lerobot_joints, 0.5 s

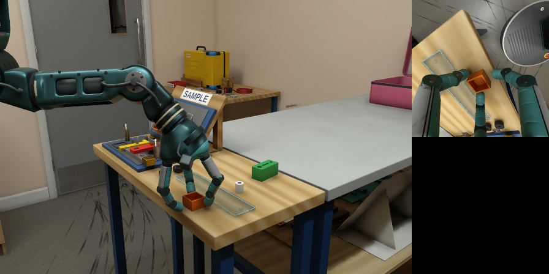R joints 29 -13 105 -18 -50 -144, 348 -165 871, 15 1 -99, -55 83 -8, 49, tips 0 -33 152, 28 16 153, -28 16 152. Torso joints 825. Base. Camera 22 -719 1192, 52 80 -29, 84 -55 -1
{"j1.pos": 29.1, "j2.pos": -12.8, "j3.pos": 104.9, "j4.pos": -17.8, "j5.pos": -50.1, "j6.pos": -143.8, "grip.pos": 33, "thumb_x.pos": 0.0, "thumb_y.pos": -32.7, "thumb_z.pos": 152.4, "index_x.pos": 28.3, "index_y.pos": 16.3, "index_z.pos": 152.5, "middle_x.pos": -28.5, "middle_y.pos": 16.4, "middle_z.pos": 152.2, "t1.pos": 825.4, "forward.pos": 0.0, "left.pos": 0.0, "turn_left.pos": 0.0}

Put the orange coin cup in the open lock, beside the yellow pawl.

{"j1.pos": 29.1, "j2.pos": -12.8, "j3.pos": 104.9, "j4.pos": -17.8, "j5.pos": -50.1, "j6.pos": -143.8, "grip.pos": 14, "thumb_x.pos": 0.0, "thumb_y.pos": -22.6, "thumb_z.pos": 150.8, "index_x.pos": 17.7, "index_y.pos": 10.1, "index_z.pos": 149.7, "middle_x.pos": -18.3, "middle_y.pos": 10.0, "middle_z.pos": 149.7, "t1.pos": 825.4, "forward.pos": 0.0, "left.pos": 0.0, "turn_left.pos": 0.0}
